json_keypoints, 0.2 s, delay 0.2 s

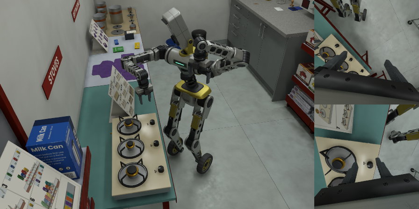R 436 -46 225, 1 0 -100, -94 33 0, 52. L 330 310 491, 0 0 -100, 0 100 0, 110. Base. Camera 1389 1018 1285, -56 -56 -61, -67 74 -6
{"right": {"points": [435.4, -46.7, 344.5, 470.2, -58.4, 224.7, 401.9, -34.2, 224.4]}, "left": {"points": [330.2, 310.5, 610.7, 330.2, 375.3, 490.6, 330.3, 245.3, 490.8]}, "base": [0.0, 0.0, 0.000]}

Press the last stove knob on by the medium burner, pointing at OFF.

{"right": {"points": [423.6, -80.8, 370.6, 457.7, -93.0, 250.6, 389.4, -68.8, 250.6]}, "left": {"points": [330.2, 310.3, 610.7, 330.2, 375.2, 490.7, 330.2, 245.2, 490.7]}, "base": [0.1, 0.1, 0.000]}
